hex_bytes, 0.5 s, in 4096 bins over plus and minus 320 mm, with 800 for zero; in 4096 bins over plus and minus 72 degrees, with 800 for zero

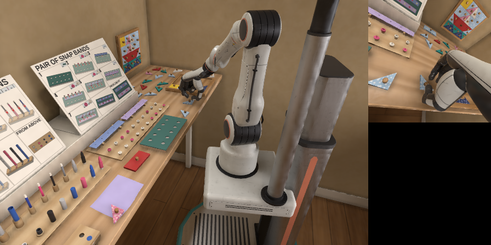R 33 617 1192, -4 100 3, -79 -5 61, 5, tips 24 48 155, 25 86 157, 8 62 105, -14 57 94, -30 55 84. Base. Camera 640, 0 54 84, 100 0 0

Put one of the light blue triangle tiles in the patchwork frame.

80D7F786C7F97F7815F67800800800800800800800800800800800800800800800800800800
